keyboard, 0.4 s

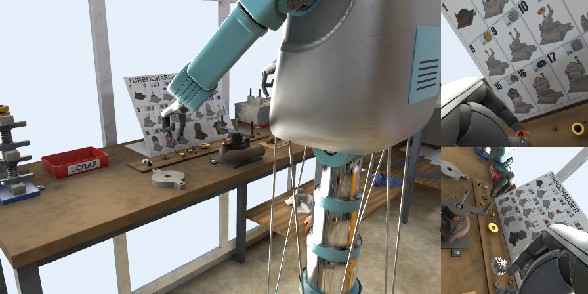R 191 204 1321, 0 100 0, -100 0 3, 11, tips 15 29 124, 15 65 125, 6 44 75. L -159 333 1180, 0 100 0, 93 0 -37, 2, tips 15 -34 124, 16 -58 126, 6 -44 68. Base. Camera 406, 0 30 95, 100 0 0

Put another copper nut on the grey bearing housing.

L> d55 r92 w4 e11 x2 middle 0 0 -3
